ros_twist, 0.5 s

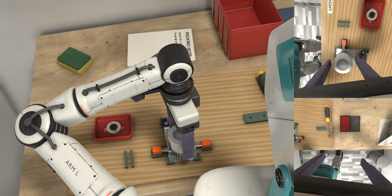R 326 -180 263, 0 0 -100, 0 -100 0, 128. L 343 193 68, 0 0 -100, 94 35 0, 85. Camera -187 160 871, 63 12 -77, 5 -99 -11

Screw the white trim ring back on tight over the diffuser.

right_twist: {linear: {x: 0.000, y: 0.000, z: 0.000}, angular: {x: 0.00, y: 0.00, z: 0.00}}
right_gripper: {position: 0.128}
left_twist: {linear: {x: 0.000, y: 0.000, z: 0.117}, angular: {x: 0.00, y: 0.00, z: 0.00}}
left_gripper: {position: 0.085}
